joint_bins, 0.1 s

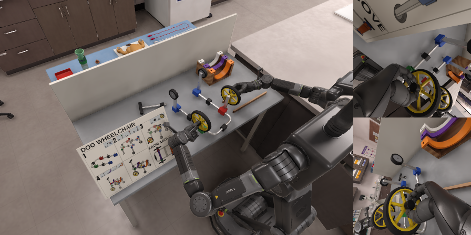R joints 42 44 -54 80 131 -40 32, 517 -105 161, -19 98 0, 87 17 -47, 19, tips 14 28 124, 23 62 126, 6 62 125, -10 43 56, -22 42 51. L joints 18 54 -19 97 102 -65 104, 453 229 161, 19 -98 0, -20 -4 98, 21, tips 15 -28 124, 23 -64 125, 6 -64 125, -10 -43 56, -22 -42 51. Torso joints 390. Base. Camera -42 749 1179, 47 -36 -81, -57 -82 3

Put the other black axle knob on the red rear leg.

143 130 113 126 124 119 158 11 128 128 128 128 128 128 128 128 128 128 128 128 128 128 128 111 122 140 134 123 151 91 15 128 128 128 128 128 128 128 128 128 128 128 128 128 128 128 128 128 128 128
